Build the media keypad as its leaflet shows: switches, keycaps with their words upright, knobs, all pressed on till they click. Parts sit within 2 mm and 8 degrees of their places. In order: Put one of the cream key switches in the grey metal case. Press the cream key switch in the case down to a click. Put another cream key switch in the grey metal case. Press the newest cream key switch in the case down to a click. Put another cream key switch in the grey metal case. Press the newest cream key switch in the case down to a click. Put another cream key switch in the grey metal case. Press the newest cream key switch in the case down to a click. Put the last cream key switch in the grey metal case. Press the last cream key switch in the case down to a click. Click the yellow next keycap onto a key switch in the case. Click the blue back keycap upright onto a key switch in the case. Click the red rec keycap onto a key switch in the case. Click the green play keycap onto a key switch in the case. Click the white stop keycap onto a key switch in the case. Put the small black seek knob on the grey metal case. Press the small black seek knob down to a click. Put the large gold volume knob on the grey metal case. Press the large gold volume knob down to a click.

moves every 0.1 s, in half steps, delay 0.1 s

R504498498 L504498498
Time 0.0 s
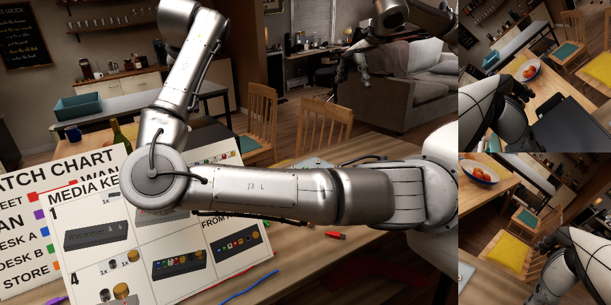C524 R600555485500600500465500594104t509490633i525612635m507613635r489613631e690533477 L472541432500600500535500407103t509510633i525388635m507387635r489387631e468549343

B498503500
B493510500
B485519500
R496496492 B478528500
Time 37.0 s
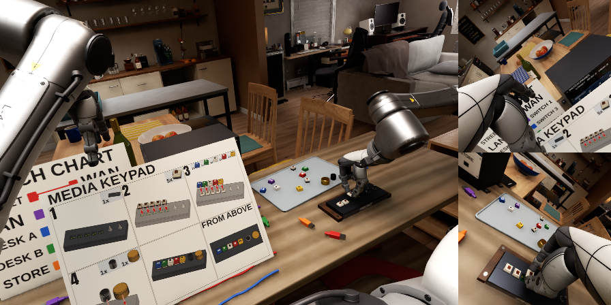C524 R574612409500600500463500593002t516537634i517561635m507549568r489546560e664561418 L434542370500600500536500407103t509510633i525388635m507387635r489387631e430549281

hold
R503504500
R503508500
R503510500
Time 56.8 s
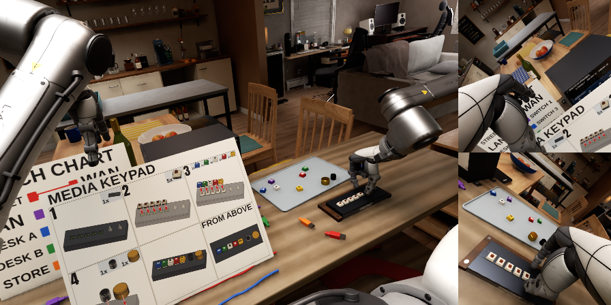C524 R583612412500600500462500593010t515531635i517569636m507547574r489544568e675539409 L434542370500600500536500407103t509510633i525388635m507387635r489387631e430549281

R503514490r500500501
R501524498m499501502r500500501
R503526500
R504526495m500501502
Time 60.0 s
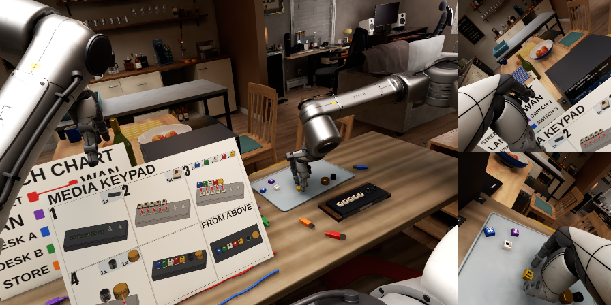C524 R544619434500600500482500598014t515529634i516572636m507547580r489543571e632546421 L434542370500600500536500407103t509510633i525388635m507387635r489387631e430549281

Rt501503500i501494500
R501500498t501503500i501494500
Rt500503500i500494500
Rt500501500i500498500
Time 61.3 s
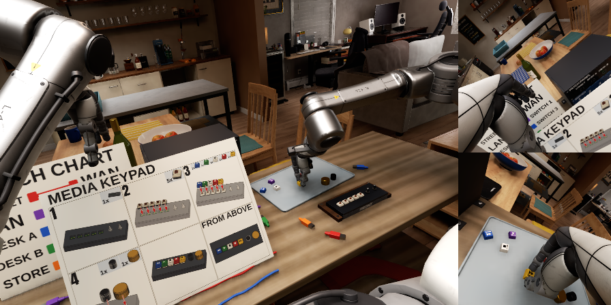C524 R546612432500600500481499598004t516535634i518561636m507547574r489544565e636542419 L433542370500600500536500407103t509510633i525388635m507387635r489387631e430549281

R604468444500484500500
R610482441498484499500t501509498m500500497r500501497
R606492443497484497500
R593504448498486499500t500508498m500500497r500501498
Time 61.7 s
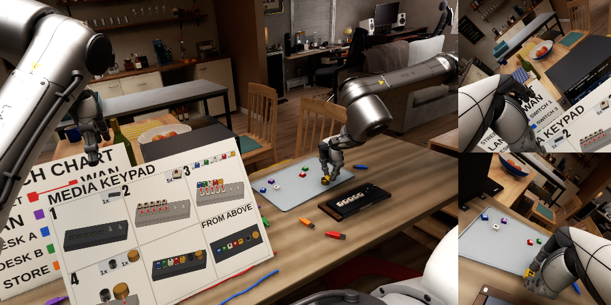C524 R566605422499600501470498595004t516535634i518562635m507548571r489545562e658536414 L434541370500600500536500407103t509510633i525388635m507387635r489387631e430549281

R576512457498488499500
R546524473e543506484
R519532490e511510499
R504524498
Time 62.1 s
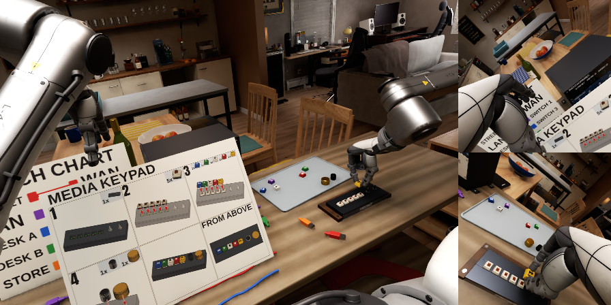C524 R581607413499600501462499593004t516535634i518562635m507548568r489546560e674536408 L434541369500600500536500407103t509510633i525388635m507387635r489387631e430549281

R501508498498498499500
hold
R504498498t501509498m500501499r500501500
hold
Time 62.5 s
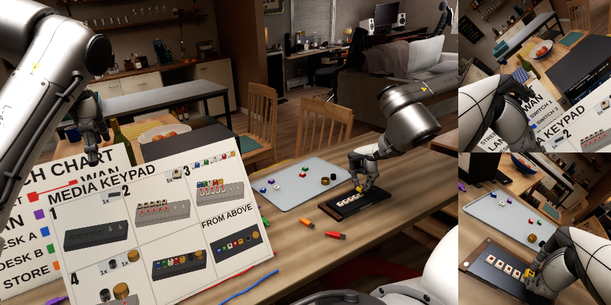C524 R582610413500600500461500592004t516535634i518562635m507548568r489546560e674538408 L434542370500600500536500407103t509510633i525388635m507387635r489387631e430550281

R503504500
R503510500
R501512498
R503510497
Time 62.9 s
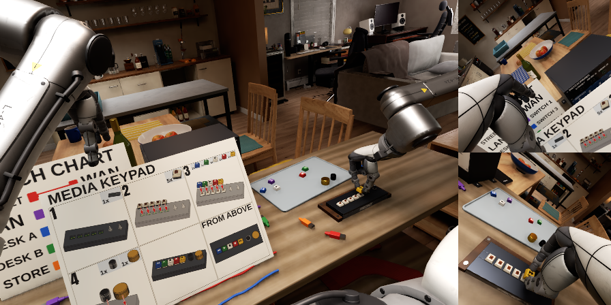C524 R582611413500600500461500592004t516535634i518562635m507549567r489547560e675538409 L434542370500600500536500407103t509510633i525388635m507387635r489387631e430550281

R503506497
R503506500
R503512500
R501516498
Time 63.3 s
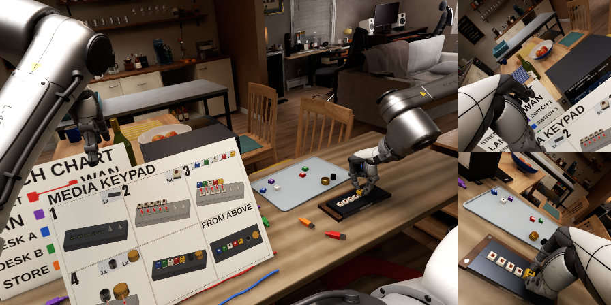C524 R582613413500600500461500592004t516535634i518562635m507549567r489547560e674539409 L434542370500600500536500407103t509510633i525388635m507387635r489387631e430550281

R501514498
hold
hold
R504502498t500505499i500496499
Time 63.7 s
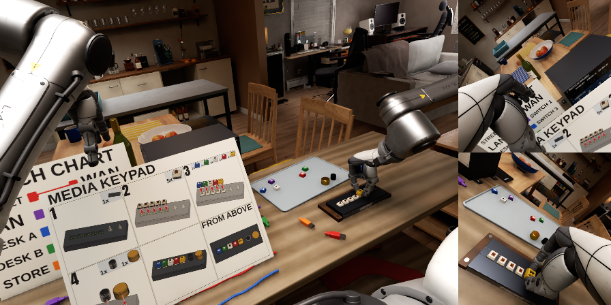C524 R582614413500600500461500592005t516535634i518562635m507549567r489547560e674540410 L434541369500600500536500407103t509510633i525388635m507387635r489387631e430550281

R504498498t500501500i500501500
R501498498t500499500
Ri500501500
R503496500t500499500i500501500
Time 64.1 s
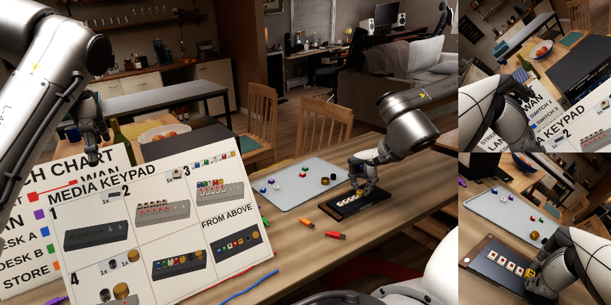C524 R582614413500600500461500592007t516533635i517563635m507549567r489547560e674540409 L434542370500600500536500407103t509510633i525388635m507387635r489387631e430550281

R504492498t500501500i500499500
R503474497t500497500i500503500
R494460500
R466464513500492500500t500498500i499505500m500500502r500499503
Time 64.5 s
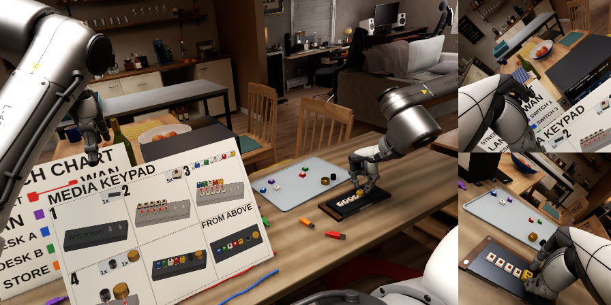C524 R582610413500600500461500592009t515532634i517564635m507549567r489547560e675539409 L434542370500600500536500407103t509510633i525388635m507387635r489387631e430550281

R431476526500482500500i499504500m500499507r500498506
R405488535500476500500t500501500m500499505r500497507e432502531
R394494539500472500500m500499508r500498507
R390496541502470501500r500499505
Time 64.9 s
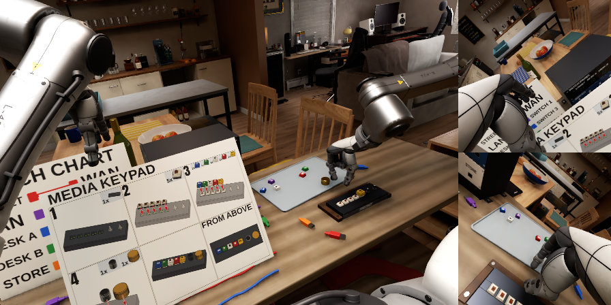C524 R566606419501600500449501586011t515531634i517569636m507547573r489544567e665537412 L434542370500600500536500407103t509510633i525388635m507387635r489387631e430550281

R390498541502466504500m500500506
R390500541500464503500m500500502r500500502
R389504542500464503500m499500502
R390508541502466504500
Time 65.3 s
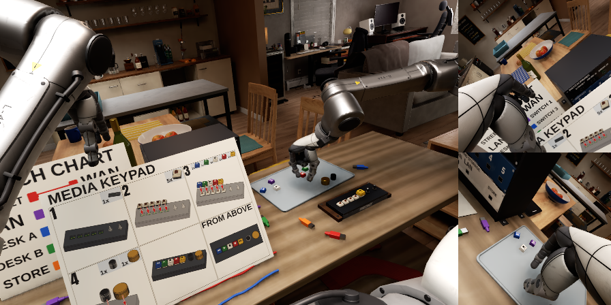C524 R542606428502600499429502571011t515531634i517570636m507547579r489543571e648541418 L434541370500600500536500407103t509510633i525388635m507387635r489387631e430549281

R397510539502468504500
R412514533502470504500m500500501
R427516528502472504500
R452520520502480504500
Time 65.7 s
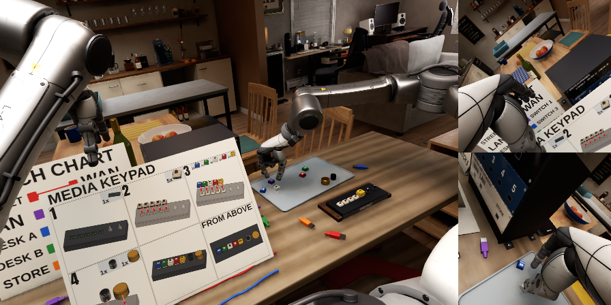C524 R523608435501600499416502555011t515531634i517570636m506547580r489543571e630550421 L434542370500600500536500407103t509510633i525388635m507387635r489387631e430549281

R473522511502486504500
R489514504
hold
hold
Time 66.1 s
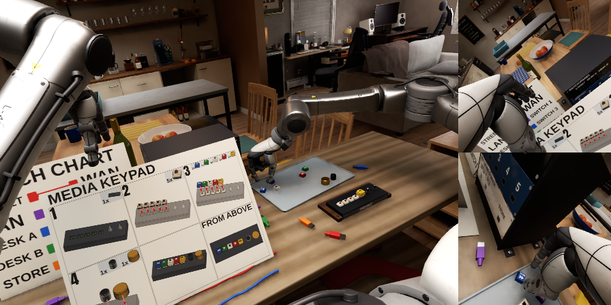C524 R515612438500600500411500545011t515531634i517570636m507547580r489543571e624556422 L434542370500600500536500407103t509510633i525388635m507387635r489387631e430549281

hold
R500520494500500500500
R499540492t501502500i500498500
R499538492t501506500i500495500
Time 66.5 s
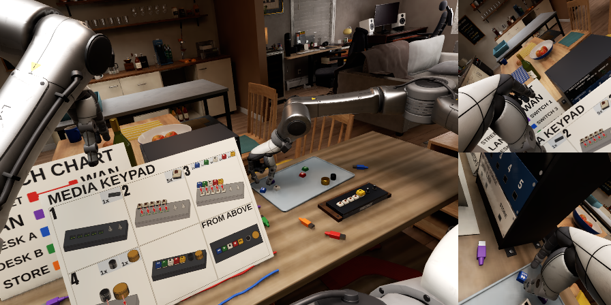C524 R515615437500600500411500545011t515531634i517570636m507547580r489543571e624556422 L434541369500600500536500407103t509510633i525388635m507387635r489387631e430549281

R501522496i500495500
Rt501505500i500494500
hold
R503500500t500504499i501495499m500500499r500500499
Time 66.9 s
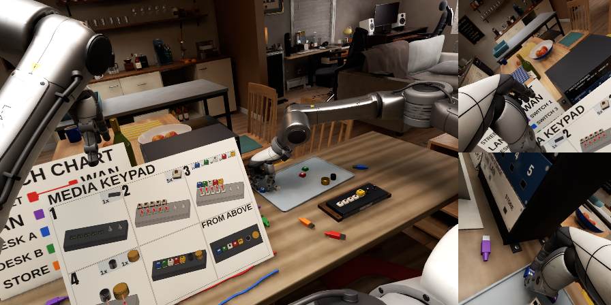C524 R514620437500600500411500545004t516536635i517565636m507547580r489543571e624559422 L434541370500600500536500407103t509510633i525388635m507387635r489387631e430549281

Rt500506498i501494497m500500497r500500497
Rt500505498i501495498m500500496
Rt501506498i501495498r500500497
Rt500504499i500496499m500500497r500500497
Rm500500497r500501497
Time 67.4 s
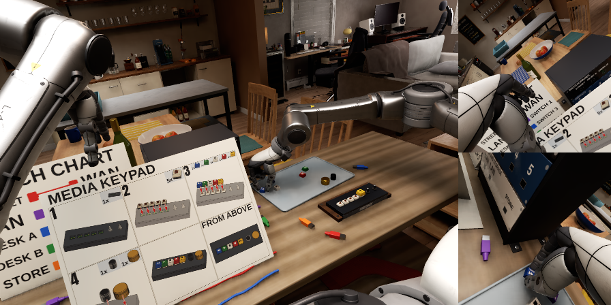C524 R514620437500600500411500545003t516537634i517564635m507547576r489543568e624559422 L434542370500600500536500407103t509510633i525388635m507387635r489387631e430549281

R503494497
R503476497t500504499
R505456497502506501500
R519454487506532508500e515464497
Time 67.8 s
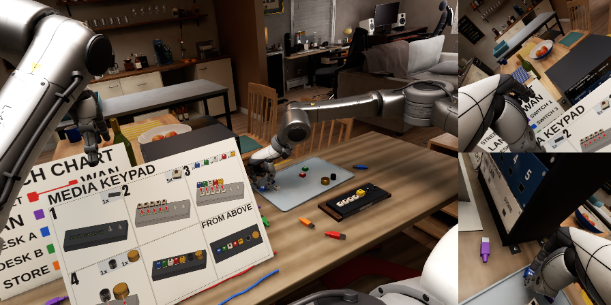C524 R514617437500600500411500545003t516537634i517564635m507547574r489544565e624558422 L434542370500600500536500407103t509510633i525388635m507387635r489387631e430549281

R533462476511560515500e519458495
R544468469515578523500e511456493
R550474466514588530500t500506498i501495498m500500499r500500499e498462493
R552480466510592532500t500507498i501494498m500500498r500501498e471470491
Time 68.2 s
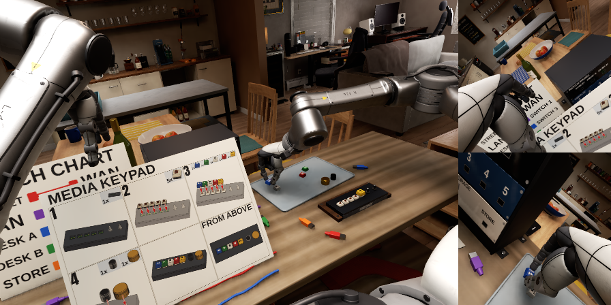C524 R521609432488599510441485579003t516537634i517564635m507547574r489544565e628550421 L434541369500600500536500407103t509510633i525388635m507387635r489387631e430549281

R551486467503594531500t500508498i501493498m500500497
R548488467495594527500t500508498i501492498m500500497r500501498
R544492469488592521500t500508498m500500497r500501498e440492491
R544494469480590517500t500508498m500501497r500501498e433458477
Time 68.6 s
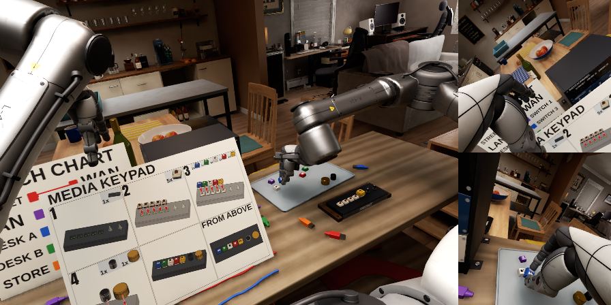C524 R531606426477595522508480598003t516537634i517564635m507547571r489545563e622546420 L434542370500600500536500407103t509510633i525388635m507387635r489387631e430549281

R543494471479590516500t500508498r500501498e439426467
R543492471479592516500e448418462
R544492472480592517500e463428463
R543494474479592519500e479446472
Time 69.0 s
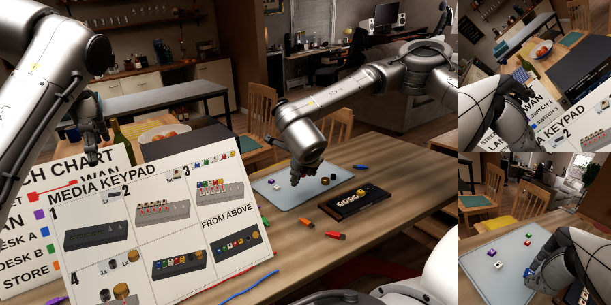C524 R540605420477595523569499573003t516537634i517564635m507548568r489547561e611533414 L434542369500600500536500407103t509510633i525388635m507387635r489387631e430549281

R543494474476592519500e498480490
R544496472476590519500e521510510
R546498473478590520500
R544500472474590515500
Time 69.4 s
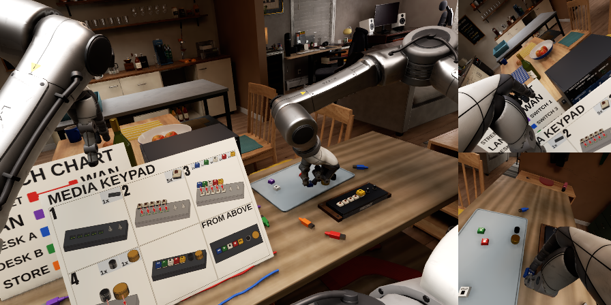C524 R549604414478595523597519514003t516537634i517564635m507548568r489547561e611527412 L434542370500600500536500407103t509510633i525388635m507387635r489387631e430549281

R544500472469592508500
R543502474466592503500
R541502477464594496500
R539506478465594489500e548540517
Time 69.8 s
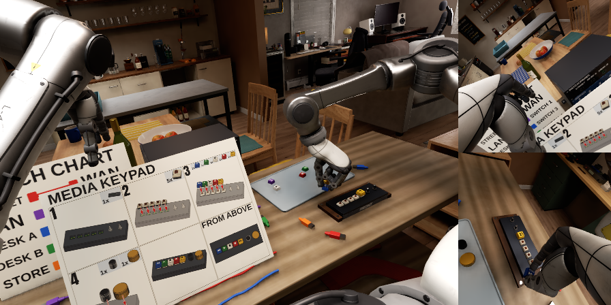C524 R557604409485597517586522454003t516537634i517564635m507548568r489547561e622534417 L434542370500600500536500407103t509510633i525388635m507387635r489387631e430549281

R538510477468594486500e554536514
R528518482478568489500
R515530492490534494500
R505526497t500507498i501493498m500500499
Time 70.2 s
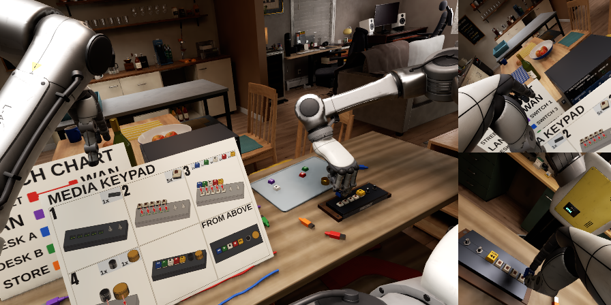C524 R565608404500600501540501409003t516537634i517564635m507548568r489547561e632541419 L434541370500600500536500407103t509510633i525388635m507387635r489387631e430550281

R501510498497502500500t500504499i501496499m500500501
Rt500503499i501497499m500499502r500499502
Rt500503499m500499504r500498503
Rt500504499
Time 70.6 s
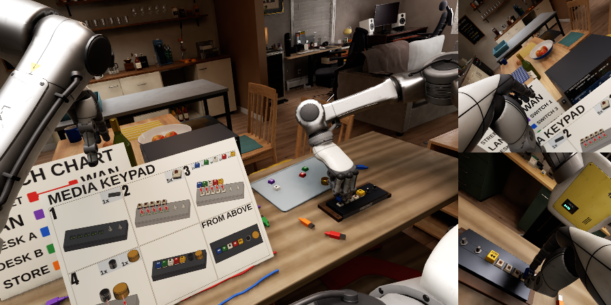C524 R565610404500600500538499408003t516537634i517564636m507548570r489546562e633544420 L434542370500600500536500407103t509510633i525388635m507387635r489387631e430550281

Rt500504499i500496499m500500503r500499502
R501502498
R501506498
R501510498502498501500
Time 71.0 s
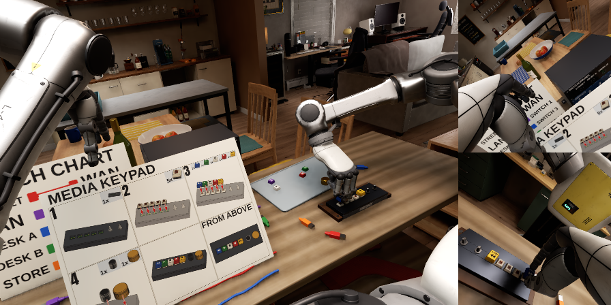C524 R565611404500600500538499408003t516537634i517565636m507547573r489545564e633544420 L434542370500600500536500407103t509510633i525388635m507387635r489387631e430550281

R501510498
R501508498
R501506498
R503508500
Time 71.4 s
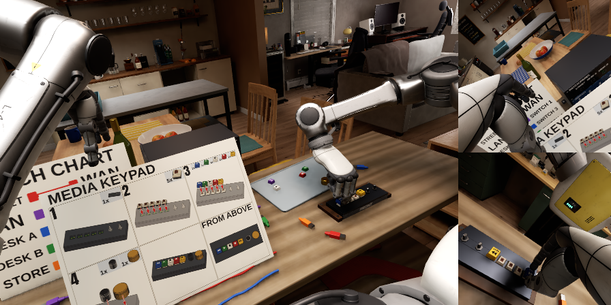C524 R564613404500600500539500408003t516537634i517565636m507547573r489545564e633545420 L434542370500600500536500407103t509510633i525388635m507387635r489387631e430550281

R503512500
R503516500
hold
Rt501506498i501493498
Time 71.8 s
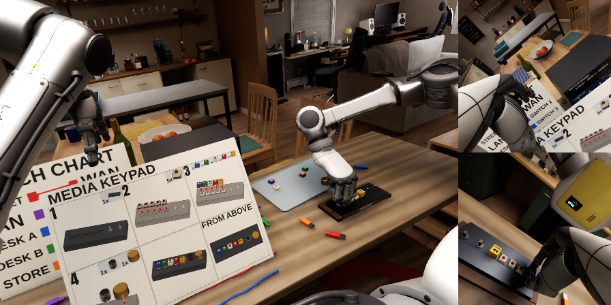C524 R564615404500600500539500408005t516536634i517565636m507547573r489545564e632546421 L434542369500600500536500407103t509510633i525388635m507387635r489387631e430549281

Rt501507498m500500499
Rt501508498i501491498m500500498r500501499
Rt501505499i501494499
R503500500t500501500i500499500m500500501r500500499
Rt500499500i500501500r500499501
R503500500
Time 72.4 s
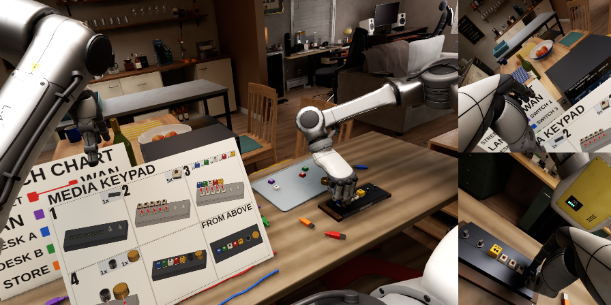C524 R564615404500600500539500408005t516535634i517566636m507548572r489545563e632546421 L434542370500600500536500407103t509510633i525388635m507387635r489387631e430550281

Rt500499500i500501500
Rt500499500
R503498497t499496500i499504499
R503494497i499505499
R501486498m500500501r500500501
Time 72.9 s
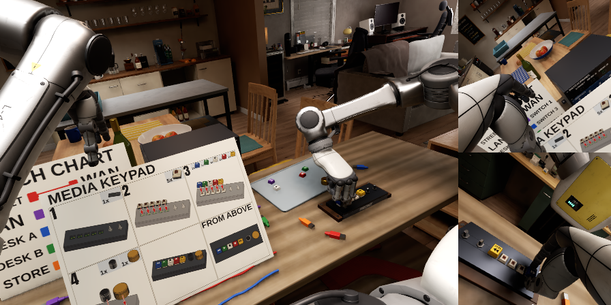C524 R564615404500600500539500408008t516533634i517568636m507548573r489544564e632546421 L434542370500600500536500407103t509510633i525388635m507387635r489387631e430550281

R503474500i500501500m500499503r500499504
R502468504m500499504r500499505
R495478519m500499504r500499505
R490492528r500500503
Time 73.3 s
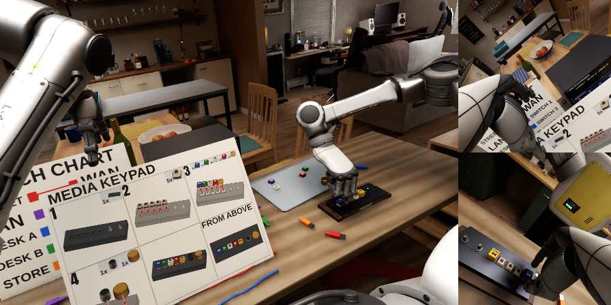C524 R564611404500600500539500408012t515531634i516572635m507547576r489543568e633544420 L434542370500600500536500407103t509510633i525388635m507387635r489387631e430549281

R493506518m499500502
R500514506m499501502
R503518500
R504520498i500499500
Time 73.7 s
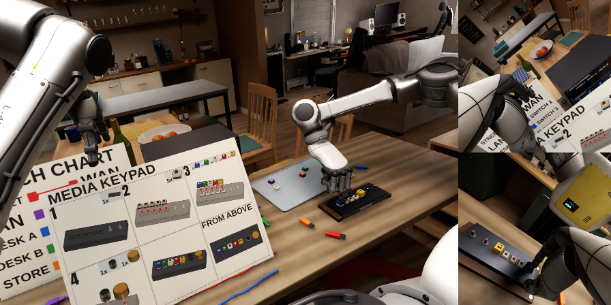C524 R563611408500600500539500408012t515531634i516571635m507546578r489543571e631545420 L434542370500600500536500407103t509510633i525388635m507387635r489387631e430550281

R503518500
hold
hold
hold
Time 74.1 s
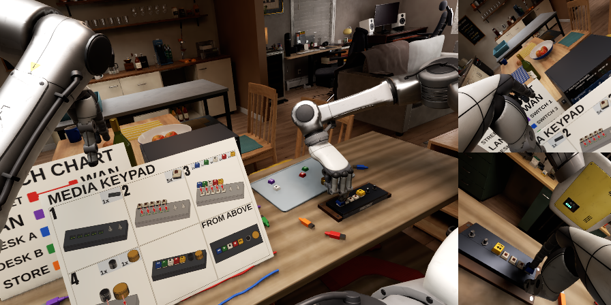C524 R563612408500600499539499408012t515531634i517571635m506547580r489543571e630546421 L434541369500600500536500407103t509510633i525388635m507387635r489387631e430550281

R502520501
R500524503i499499501
R502524504
hold
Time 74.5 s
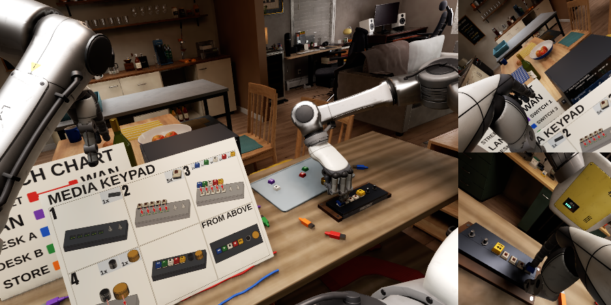C524 R563612408501600499539499408015t515531634i516575636m506547580r489543571e630546421 L434541369500600500536500407103t509510633i525388635m507387635r489387631e430550281

Ri501492500
Ri501491499
Ri501490499
Ri501489498
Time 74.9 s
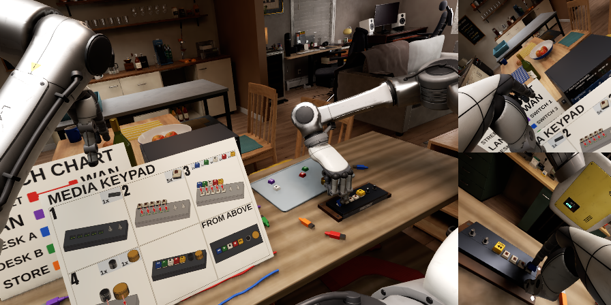C524 R563613408500600499539499408015t515530634i515576637m506547580r489543571e630547421 L434541369500600500536500407103t509510633i525388635m507387635r489387631e430550281

Ri501488498
R502520504i502487498
R500522506i502486498
R500524506
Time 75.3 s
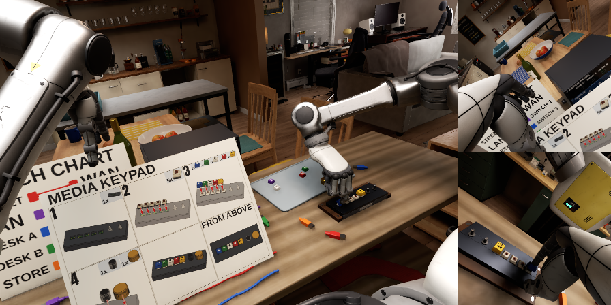C524 R563613407500600498539498408015t515530634i515575636m506547580r489543571e630547421 L434541369500600500536500407103t509510633i525388635m507387635r489387631e430550281

Ri502485497
Ri502484497
Ri502484497
Ri502483497
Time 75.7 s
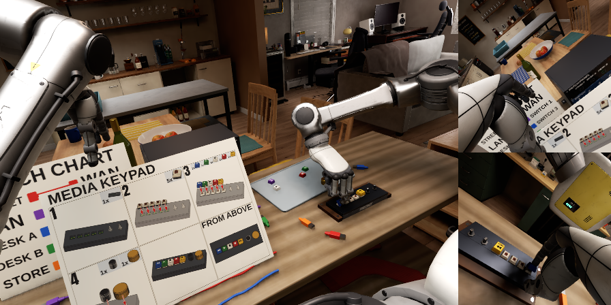C524 R563613407500600498539498408014t515530634i516575636m506547580r489543571e630547421 L434541369500600500536500407103t509510633i525388635m507387635r489387631e430550281

Ri503483496
Ri503482496
Ri503481496
Ri503481496
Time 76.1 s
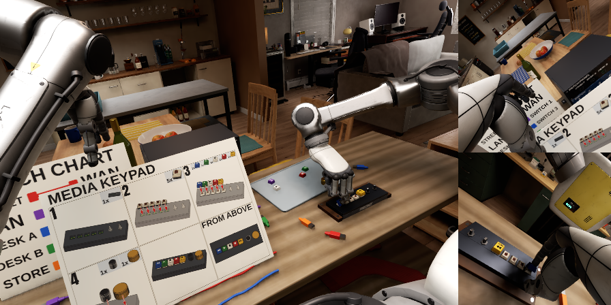C524 R563613407501600498539498408014t515530634i516574636m506547580r489543571e630547421 L434541369500600500536500407103t509510633i525388635m507387635r489387631e430550281

Ri503480496
Ri503480495
Ri503479495
Ri503478495
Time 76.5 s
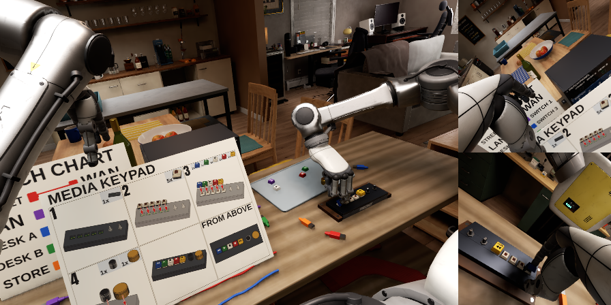C524 R563613407501600498539498408014t515530634i516574636m506547580r489543571e630547421 L434541369500600500536500407103t509510633i525388635m507387635r489387631e430550281

hold
hold
Ri503477494
hold
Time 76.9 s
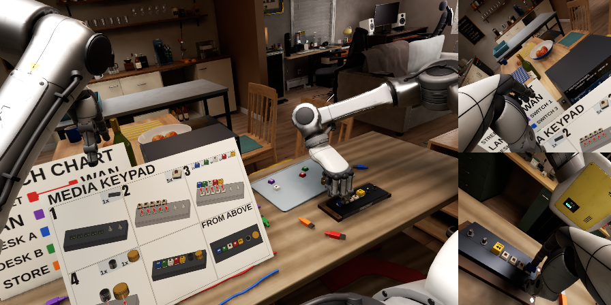C524 R563613407501600498539498408014t515530634i516573636m506547580r489543571e630547421 L434541369500600500536500407103t509510633i525388635m507387635r489387631e430550281

hold
Ri504476493
hold
Ri504475493
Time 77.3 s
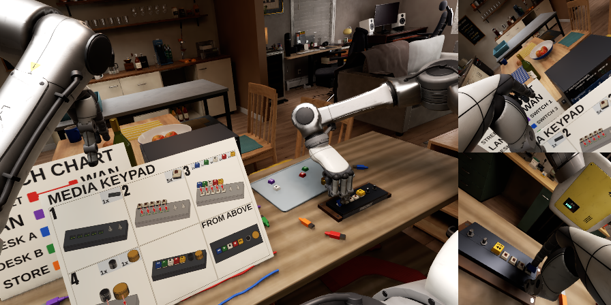C524 R563613407501600498539498408014t515530634i516573636m506547580r489543571e630547421 L434541369500600500536500407103t509510633i525388635m507387635r489387631e430550281

hold
hold
Ri504475492
Ri504474492
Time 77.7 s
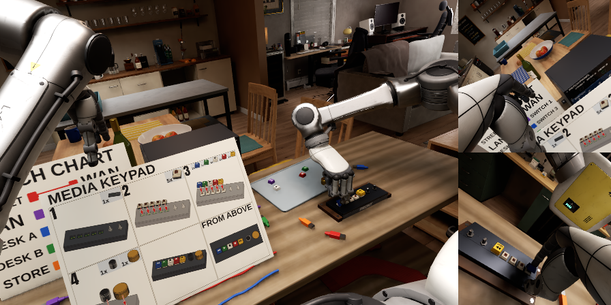C524 R563613407501600498539498408014t515530634i516573636m506547580r489543571e630547421 L434541369500600500536500407103t509510633i525388635m507387635r489387631e430550281

hold
Ri505474492
hold
Ri505473492
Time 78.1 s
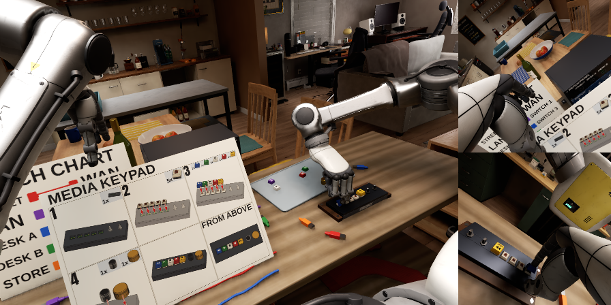C524 R563613407501600498539498408013t515530634i517573636m506547580r489543571e630547421 L434541369500600500536500407103t509510633i525388635m507387635r489387631e430550281

Ri503473491
hold
Ri503472491
Ri504473491
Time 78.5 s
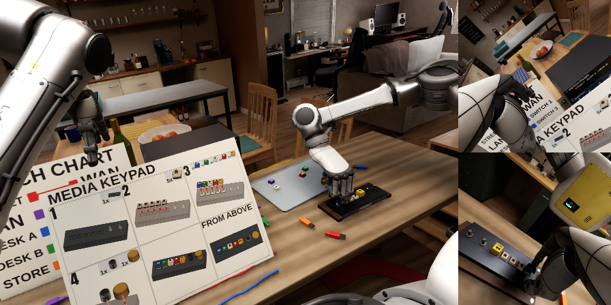C524 R563613407501600498539498408013t515530634i516572636m506547580r489543571e630547421 L434541369500600500536500407103t509510633i525388635m507387635r489387631e430550281

hold
hold
hold
Ri505472491
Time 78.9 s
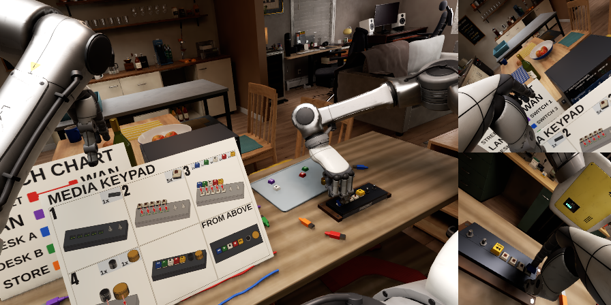C524 R563613407501600498540498408013t515530634i516572635m506547580r489543571e630547421 L434541369500600500536500407103t509510633i525388635m507387635r489387631e430550281

hold
R498516512
R500510513
R500506513i503472490
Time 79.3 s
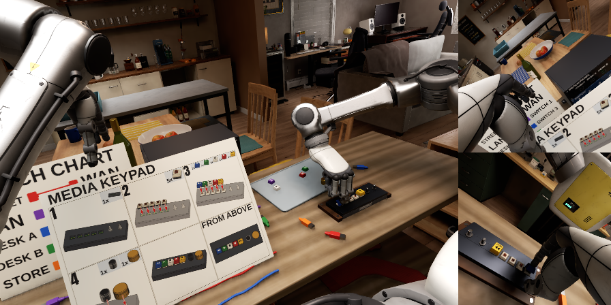C524 R563613407501600498539498408013t515530634i517572636m506547580r489543571e630547421 L434541369500600500536500407103t509510633i525388635m507387635r489387631e430550281

R501500511
R501498508
R499498507
R500492500i497511504
